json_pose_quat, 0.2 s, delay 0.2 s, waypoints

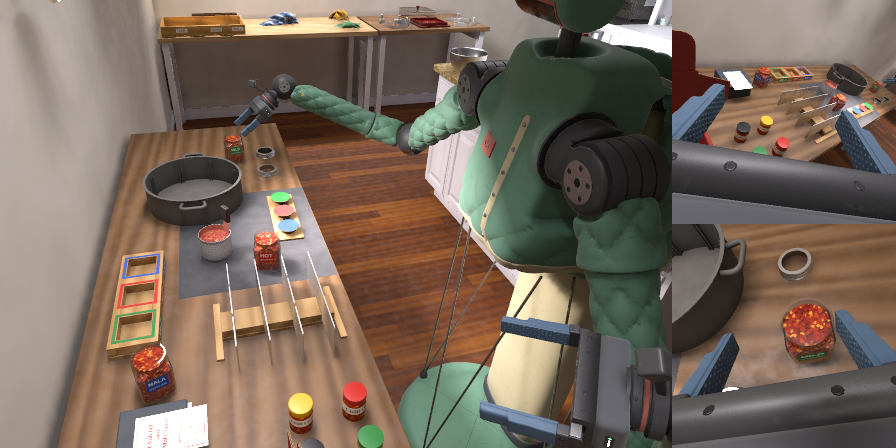R 714 -756 134, 77 18 -61, 21 -98 -1, 96. L 415 544 360, 79 -59 -18, -57 -81 14, 110. Base. Camera 671 856 784, -16 -82 -56, -98 17 2
{"right": {"position": [0.714, -0.756, 0.134], "rotation": [0.054, -0.893, -0.094, -0.436], "gripper": 0.096}, "left": {"position": [0.415, 0.544, 0.360], "rotation": [0.245, 0.745, -0.190, 0.590], "gripper": 0.110}, "base": [0.000, 0.000, 0.000]}

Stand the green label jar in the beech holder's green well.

{"right": {"position": [0.709, -0.779, 0.123], "rotation": [0.044, -0.899, -0.089, -0.427]}, "left": {"position": [0.415, 0.545, 0.359], "rotation": [0.246, 0.745, -0.190, 0.591]}}
